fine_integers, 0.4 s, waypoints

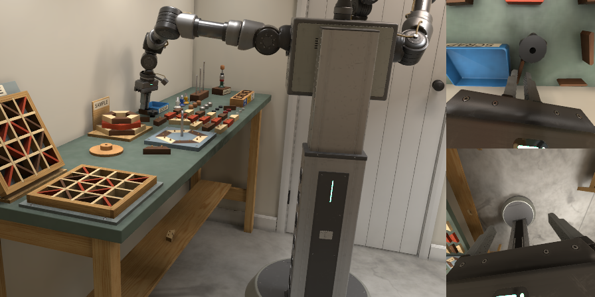R 367 -121 303, 0 0 -100, 0 -100 0, 110. L 294 787 40, 6 12 -99, -91 42 0, 15. Base. Camera -1702 280 505, 95 7 -30, 9 -100 5
36716,-12056,30304,-31416,-7,5,11000,29423,78718,4037,-16306,25529,1056,1487,0,0,0

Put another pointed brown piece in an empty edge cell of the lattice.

36723,-12056,30302,-31414,-6,6,11000,29502,78947,2451,-16299,25531,1073,1487,-14,0,4
